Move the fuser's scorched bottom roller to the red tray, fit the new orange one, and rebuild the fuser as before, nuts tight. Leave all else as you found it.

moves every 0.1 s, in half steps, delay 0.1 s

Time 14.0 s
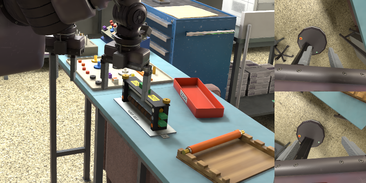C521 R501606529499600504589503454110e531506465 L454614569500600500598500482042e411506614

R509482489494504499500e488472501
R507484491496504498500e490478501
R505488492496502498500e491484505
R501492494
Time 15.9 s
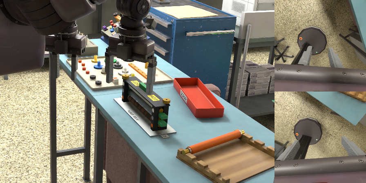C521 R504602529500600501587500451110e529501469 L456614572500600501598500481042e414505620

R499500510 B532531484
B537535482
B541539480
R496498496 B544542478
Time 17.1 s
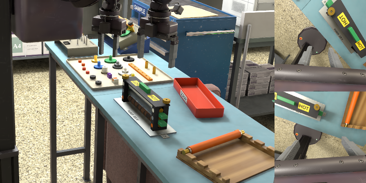C521 R524602588500600500576500435110e537500523 L486615639500600500593500462042e455505694

B529528485
B523522488
B517516491
B511510495
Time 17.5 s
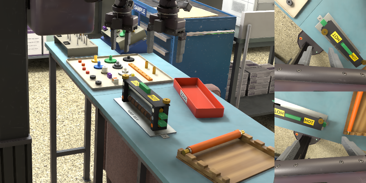C521 R530602599500600500573500431110e540500533 L494615652500600500591500458042e464505707

hold
hold
hold
hold
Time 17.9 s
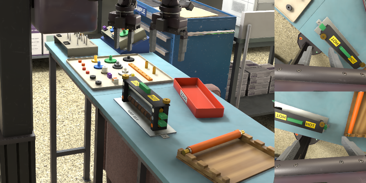C521 R531602600500600500572500431110e540500534 L495614653500600500591500458042e465505708

hold
hold
hold
hold
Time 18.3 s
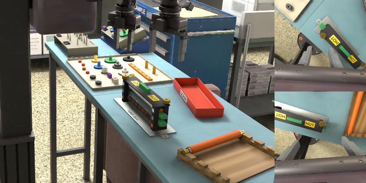C521 R532602600500600500572500431110e541501534 L496615653500600500591500458042e465505708

hold
hold
R498514498500500500460 L498508498500514500500
R502534500500500500460 L502522500500530500500
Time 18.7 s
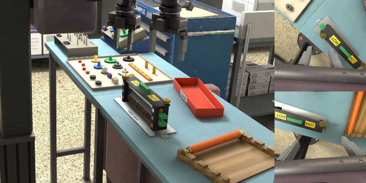C521 R531602600500600500572500431110e541501534 L495615653500600500590500457042e465506708

R506556501500500500460 L506536503500534500500
R506574501e526550521 L506548503500534500500
R506586501500500500460e530570517 L508558503500536500500
R506590499500500498460e531588507 L508562501500536500500
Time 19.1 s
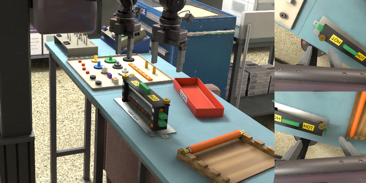C521 R533616601500600500572500431081e546512539 L497624654500600500576500435042e471511707

R506586499502498498468e524594500 L506558501500534500500
R504578498e514574505 L504548500500530498500
R502558498e507544509 L502534500500520498500
R500534500 L500522500
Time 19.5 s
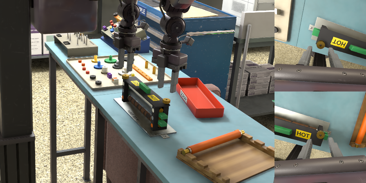C521 R535635600500600500573500432042e550528540 L499636654500600500558500418042e476517705

R498514502
L498502500
R498498500
hold
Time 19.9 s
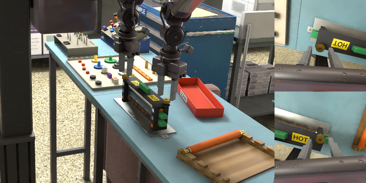C521 R535638601500600500573500432042e550529540 L499638654500600500557500418042e477518704

R498500498 L498500498
R498506500 L498506500
R498510500e500520498 L498510500
R500512500e500526496 L498514500e509510493
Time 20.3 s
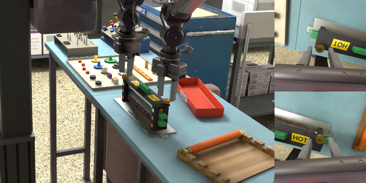C521 R535639601500600500573500432042e550529540 L499639654500600500557500418042e477518704

R500514500e502524498 L498514500e511508493
R500514500 L500512500
R496514500 L498514500
R498506500
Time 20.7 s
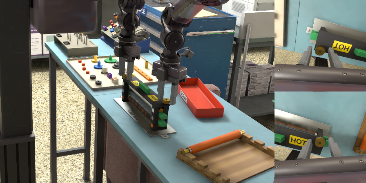C521 R535643601500600500573500432042e550534540 L499643654500600500557500418042e479521703

hold
R498498500
R498498500500500500460 L498500500500500500460
R498498500500500500460 L498500500500500500460
R498498500500500500460 L498498500500500500460
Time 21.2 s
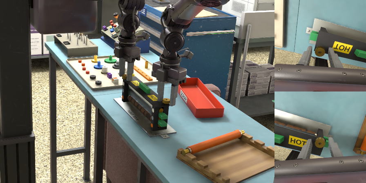C521 R535643601500600500573500432042e550535540 L499643654500600500557500418042e479521703

hold
L498498500500500500468
R498500500500500500470 L498500498
hold
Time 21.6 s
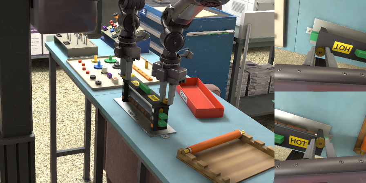C521 R535643601500600500573500432023e550535540 L499643655500600500557500418024e479521703

hold
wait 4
R498498498500454500500 L498500498500452500500
R498498498500408500500 L498500498500402500500e481544526
R498498498498394500500 L498500498500386500500e468568539
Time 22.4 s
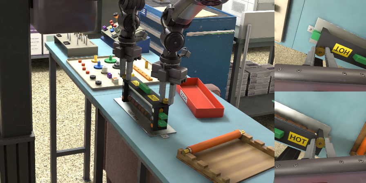C521 R535643601500600500592500460023e550533541 L499643654500600500582500443023e477525706

R498498498498392500500e501490512 L498500498500384500500e471564531
R498498498500390500500 L498500498500382500500
R498498498500392500500e500508498 L498500498500384498500
R498498498500392500500 L498500498500384498500
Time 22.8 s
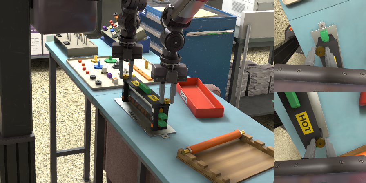C521 R535643601500600500592500540023e550532542 L499643654500600500596500527023e472535711

R498498498500390500500e500502502 L498500498500384500500
R496498498500390500500 L498500498500384500500
R496498498500392500500e501496506 L498500498500384500500e491520505
R496498498500392500500e500504500 L498500498500384500500e496508502
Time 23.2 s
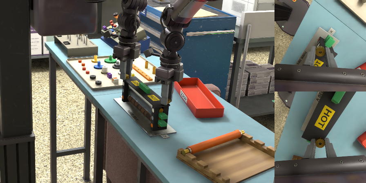C521 R535643601500600500532500595023e550531542 L499643654500600500540500592023e469541713

R496498498500392500500 L498500498500384500500
R496498498500392500500e500502500 L498500498500386498500e494512503
R496498498500390500500 L498500498500386498500
R496498498500390500500e500500502 L498500498500384500500
